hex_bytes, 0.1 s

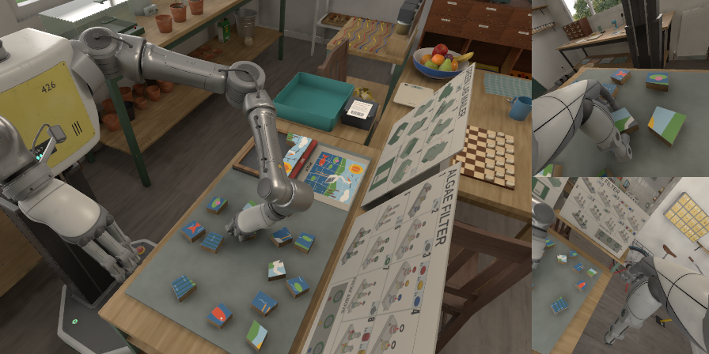R -271 492 320, 0 100 0, 89 0 -46, 104, tips 9 -10 133, 25 112 135, 7 113 135, -11 113 131. L -49 809 593, -9 96 27, 95 0 31, 32, tips 14 -17 123, 16 -84 125, 7 -47 80, -11 -44 71. Base. Camera 835, 1 70 71, 100 -1 0

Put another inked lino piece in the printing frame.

800800800800800800000800800800800800800800800800800800800800800800800800800BD180D7CD80080D82680D800800800800800800800800800
